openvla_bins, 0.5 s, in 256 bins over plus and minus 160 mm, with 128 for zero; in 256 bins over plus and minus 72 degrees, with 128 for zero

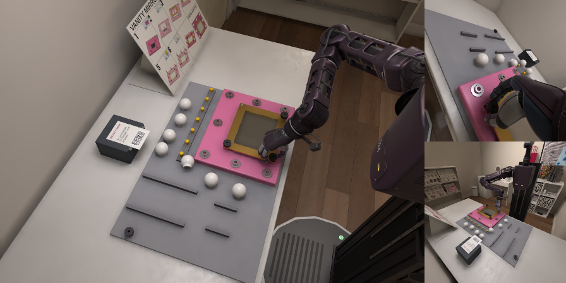R 189 47 1049, 6 57 82, -99 12 -1, 30, tips 10 18 105, 21 60 106, 6 60 106, -9 36 48, -18 35 43. Base. Camera 943, 4 -57 -82

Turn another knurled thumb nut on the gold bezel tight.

128 129 128 132 74 50 98 130 129 128 128 128 128 128 128 127 128 126 132 129 126 131 128 128 128
